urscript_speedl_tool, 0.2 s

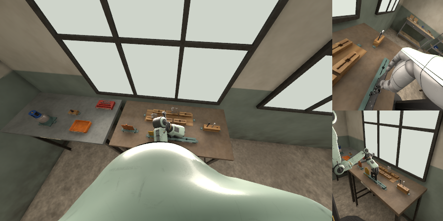R 88 823 341, 1 99 10, 99 0 -13, 23, tips 20 26 148, 20 84 150, 8 54 76, -14 52 67. Base. Camera 1795, 0 83 56, 100 0 0

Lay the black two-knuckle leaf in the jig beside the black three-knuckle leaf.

speedl(in_tool([0.003, 0.000, 0.001, 0.00, 0.00, 0.00]), a=5)
rq_move(238)
set_thumb([0.000, 0.000, 0.000])
set_index([0.000, 0.000, 0.000])
set_middle([0.000, 0.000, 0.000])
set_ring([0.000, 0.000, 0.000])
set_base([0.000, 0.000, 0.00])
